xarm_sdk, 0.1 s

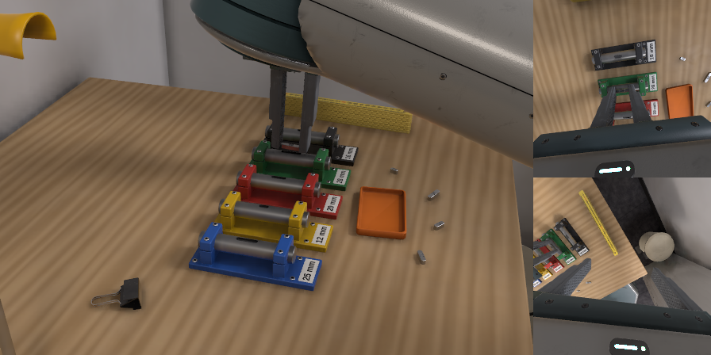R 707 9 1024, 0 0 -100, 0 -100 0, 128. L 684 265 857, 8 -2 -100, -76 -65 -5, 27. Camera 67 727 1259, 71 -48 -52, -56 -83 0
right.set_servo_cartesian([706.6, 9.2, 1024.1, 179.9, 0.1, 0.0])
right.set_gripper_position(850)
left.set_servo_cartesian([684.3, 264.9, 856.7, -177.1, -3.8, -49.6])
left.set_gripper_position(177)

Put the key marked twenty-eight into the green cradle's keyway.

right.set_servo_cartesian([706.7, 9.1, 1024.1, 179.9, 0.2, -0.1])
left.set_servo_cartesian([684.0, 265.7, 851.3, -177.1, -3.8, -49.2])
left.set_gripper_position(90)
